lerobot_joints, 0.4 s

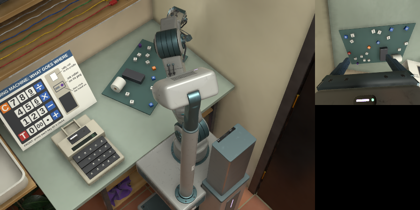R joints 4 23 -38 106 34 53 -80, 499 -244 210, 23 9 -97, -37 93 0, 110. Torso joints 541. Base. Camera -530 623 1674, 45 -35 -82, -65 -76 -3
{"j1.pos": 4.2, "j2.pos": 23.1, "j3.pos": -37.7, "j4.pos": 105.9, "j5.pos": 33.8, "j6.pos": 52.9, "j7.pos": -80.5, "grip.pos": 100, "t1.pos": 540.8, "forward.pos": 0.0, "left.pos": 0.0, "turn_left.pos": 0.0}

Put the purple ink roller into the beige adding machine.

{"j1.pos": 4.7, "j2.pos": 29.5, "j3.pos": -36.0, "j4.pos": 100.3, "j5.pos": 36.4, "j6.pos": 53.1, "j7.pos": -79.6, "grip.pos": 100, "t1.pos": 540.4, "forward.pos": 0.0, "left.pos": 0.0, "turn_left.pos": 0.0}
